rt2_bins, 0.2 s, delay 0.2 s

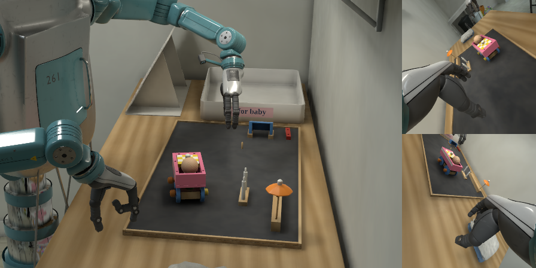R 433 -279 132, 0 0 -100, 57 82 0, 39, tips 15 9 124, 15 84 126, 6 44 74. L 437 352 139, 0 -2 -100, -48 88 -1, 85, tips 15 4 125, 24 -97 125, 6 -97 125. Base. Camera 1045 -1313 791, -36 86 -37, 92 39 1

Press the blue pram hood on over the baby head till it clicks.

0 128 128 128 128 128 128 150 128 128 128 128 128 128 128 128 128 131 146 125 128 128 158 29 128 128 128 128 128 128 128 128 128 128 128 128
